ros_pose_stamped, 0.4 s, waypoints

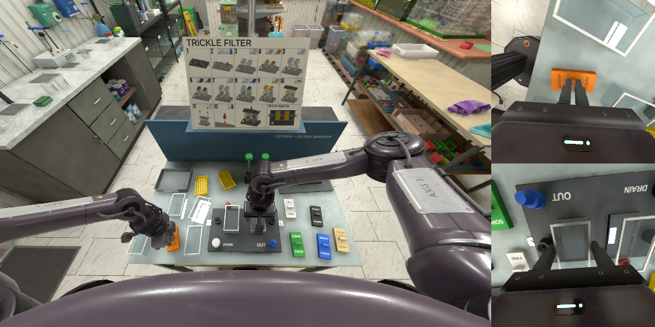R 362 -48 60, -1 0 -100, 1 100 0, 70. L 297 299 33, 0 0 -100, 94 33 0, 7. Base. Head 0 52. Camera 131 2 730, 61 0 -79, 0 -100 0
right_pose: {position: {x: 0.3617, y: -0.0480, z: 0.0604}, orientation: {x: -0.004, y: -1.000, z: -0.001, w: 0.003}}
right_gripper: {position: 0.0697}
left_pose: {position: {x: 0.2971, y: 0.2994, z: 0.0334}, orientation: {x: -0.578, y: -0.816, z: -0.001, w: 0.001}}
left_gripper: {position: 0.0074}
base: {forward: 0.0000, left: 0.0000, turn_left: 0.000}
head: {pan: 0.000, tilt: 0.909}

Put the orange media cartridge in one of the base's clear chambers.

right_pose: {position: {x: 0.3618, y: -0.0480, z: 0.0772}, orientation: {x: -0.004, y: -1.000, z: -0.001, w: 0.003}}
left_pose: {position: {x: 0.2976, y: 0.2982, z: 0.0506}, orientation: {x: -0.581, y: -0.814, z: 0.000, w: 0.001}}
left_gripper: {position: 0.0000}
base: {forward: 0.0000, left: 0.0001, turn_left: 0.000}
head: {pan: -0.002, tilt: 0.909}
